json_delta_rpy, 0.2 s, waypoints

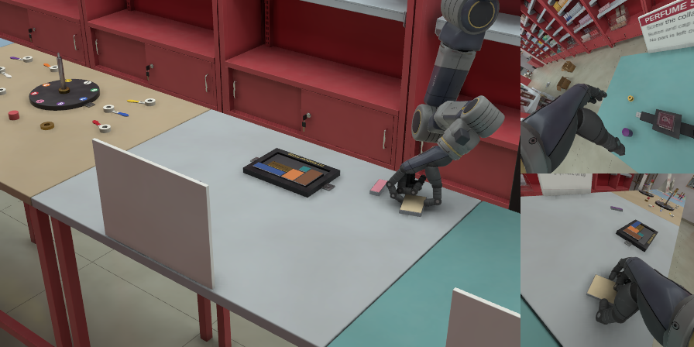R 421 -199 824, 36 5 -93, 15 -99 0, 26, tips 16 18 107, 17 75 108, 7 43 74, -10 40 66, -21 39 60. L 539 330 1088, 3 0 -100, -81 -58 -2, 96, tips 15 12 123, 21 -106 124, 4 -106 125, -13 -107 122, -28 -104 102. Base. Camera 1800 213 1695, -76 -43 -49, -49 87 -2

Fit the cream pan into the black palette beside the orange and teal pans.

{"right": {"position": {"x": 0.0, "y": 0.0, "z": 4.0}, "grip": 0.11, "thumb": {"thumb_x": 0.4, "thumb_y": 5.3, "thumb_z": -1.2}, "index": {"index_x": 0.7, "index_y": -5.8, "index_z": -2.2}, "middle": {"middle_x": 0.0, "middle_y": 0.0, "middle_z": -2.5}, "ring": {"ring_x": 0.0, "ring_y": 0.0, "ring_z": -2.5}, "little": {"little_x": 0.5, "little_y": 0.5, "little_z": -2.5}}, "left": {"position": {"x": 0.2, "y": -0.3, "z": 0.1}}, "base": {"forward": -0.2, "left": 0.0, "turn_left": 0.0}}
